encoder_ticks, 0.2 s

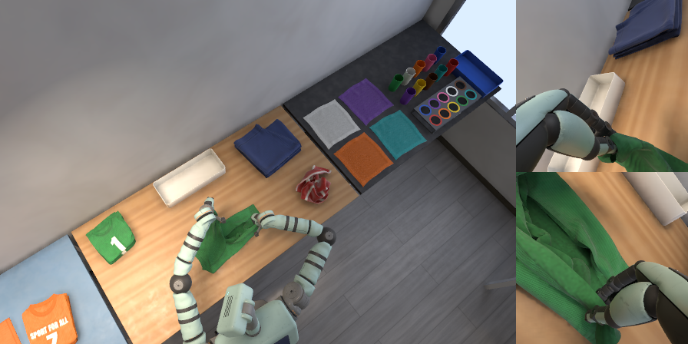R joints 81 86 -49 116 111 -95 72, 540 -277 821, -29 -4 -96, 95 13 -29, 1, tips 13 34 106, 18 47 105, 3 47 106. L joints 128 22 -65 48 105 -89 54, 687 -94 988, 0 0 -100, -88 47 0, 0, tips 11 -32 105, 18 -41 105, 3 -41 105. Torso joints 80. Base. Camera 167 56 2662, 31 -24 -92, -50 -86 5
2973,3027,1488,3367,3311,972,2869,1,13,34,106,18,47,105,3,47,106,3502,2301,1312,2597,3240,1031,2660,0,11,-32,105,18,-41,105,3,-41,105,80,0,0,2048

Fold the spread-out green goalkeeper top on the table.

2961,3040,1492,3387,3300,987,2873,0,18,73,82,16,24,92,4,33,99,3502,2301,1312,2597,3240,1031,2660,0,18,-71,82,14,-15,89,5,-28,98,80,0,0,2048
